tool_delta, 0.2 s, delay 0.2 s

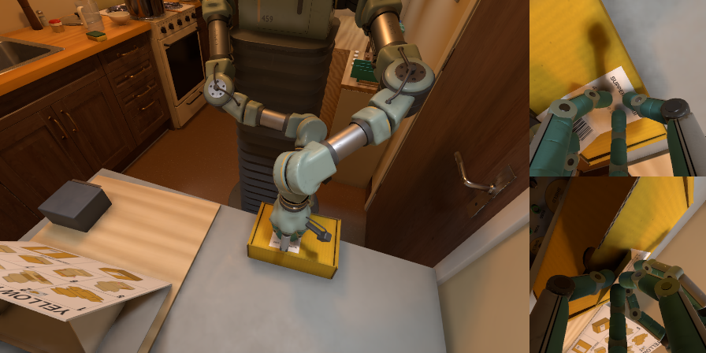R 92 558 399, -19 65 -74, -13 -76 -63, 6, tips 0 -13 145, 7 6 145, -9 5 144. L 71 564 327, 0 100 -1, -25 -1 -97, 15, tips 0 15 146, 13 -8 146, -14 -6 146. Base. Camera 649, 2 72 70, 100 -3 0

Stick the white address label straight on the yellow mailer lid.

R499500499500500500520t500488502i510505502m491505502 L500499505500500500503t500504502i501501500m500499501 B500500500
